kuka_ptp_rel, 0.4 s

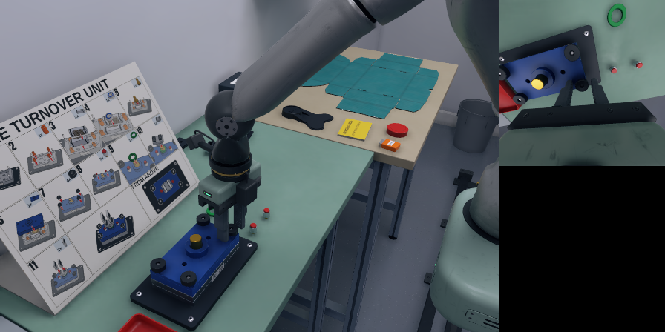R joints -42 34 -14 103 11 44 32, 480 268 927, 0 0 -100, -17 -99 0, 35. Torso joints 536. Base. Camera 157 808 1467, 39 -74 -54, -88 -48 1

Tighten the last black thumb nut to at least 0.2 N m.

PTP_REL {A1 8.88, A2 -0.53, A3 11.74, A4 -0.13, A5 -9.66, A6 -0.19, A7 -43.89}
